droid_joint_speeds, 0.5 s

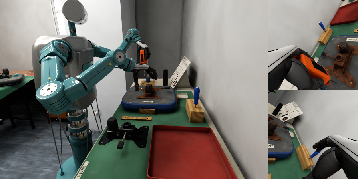R joints 38 58 -22 126 62 -59 13, 499 -218 266, 28 20 -94, 77 53 34, 96, tips 15 -12 123, 23 106 124, 6 106 125. L joints 59 50 -18 109 74 -98 3, 496 292 329, -1 0 -100, -83 56 1, 36, tips 17 -22 124, 22 -73 126, 4 -74 125. Torso joints 298. Base. Camera 481 -987 492, -5 95 -32, 100 4 -5

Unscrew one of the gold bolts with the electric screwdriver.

[0.00, 0.00, 0.00, 0.00, 0.00, 0.00, 0.00, 0.00, 0.000, 0.000, 0.000, 0.000, 0.000, 0.000, 0.000, 0.000, 0.000, -0.27, 0.02, 0.04, 0.01, 0.25, 0.12, -0.56, 0.78, 0.000, 0.000, 0.000, 0.000, 0.000, 0.000, 0.000, 0.000, 0.000, 0.000, 0.000, 0.000, 0.000]
